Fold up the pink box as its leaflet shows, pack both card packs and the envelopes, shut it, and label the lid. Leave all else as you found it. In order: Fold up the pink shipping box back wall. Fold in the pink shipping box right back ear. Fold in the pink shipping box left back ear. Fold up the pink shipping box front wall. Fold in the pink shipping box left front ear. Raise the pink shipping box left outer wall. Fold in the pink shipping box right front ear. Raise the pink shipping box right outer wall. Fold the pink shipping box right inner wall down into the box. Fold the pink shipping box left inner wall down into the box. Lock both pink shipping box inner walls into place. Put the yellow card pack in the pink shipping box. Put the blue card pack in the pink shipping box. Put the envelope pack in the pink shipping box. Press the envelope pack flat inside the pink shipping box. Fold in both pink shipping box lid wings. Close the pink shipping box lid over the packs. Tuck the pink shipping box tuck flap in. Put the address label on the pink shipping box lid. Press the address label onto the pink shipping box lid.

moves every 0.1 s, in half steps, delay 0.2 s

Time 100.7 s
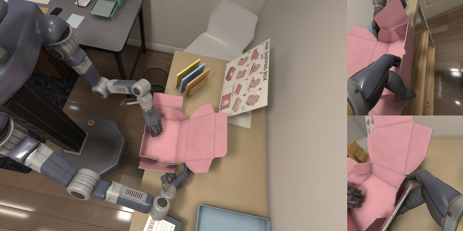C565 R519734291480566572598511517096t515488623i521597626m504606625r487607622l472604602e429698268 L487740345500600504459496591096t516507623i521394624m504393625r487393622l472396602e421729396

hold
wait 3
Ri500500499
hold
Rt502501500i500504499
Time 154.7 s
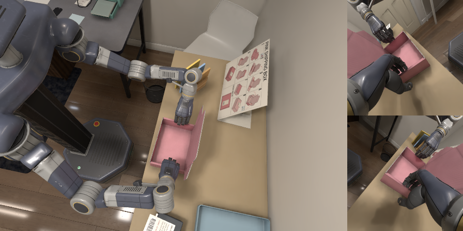C565 R508722283500600501522499598043t515519624i521576626m504577627r487575622l472578610e435698256 L526722352500600500528501596043t515482624i521425625m504423627r488425622l473422609e472699404

R494488502m500497498 Lm500503497
hold
L498500500
hold
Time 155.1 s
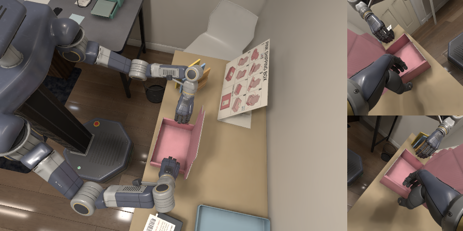C565 R507718283500600500521500598042t515519624i521575625m504576625r487575622l472578610e435697256 L525718352500600500528500596042t515482624i521425625m504425625r488425622l473422609e472698404

hold
R484494486500514500500 L505478540498486500500t500496500i500504500m500505500r500505500l500504500
R470490470500528500500 L511460578496474498500
R464486466500532498500 L513454592494470498500t500496500i500504500m500505500r500505500l500504500
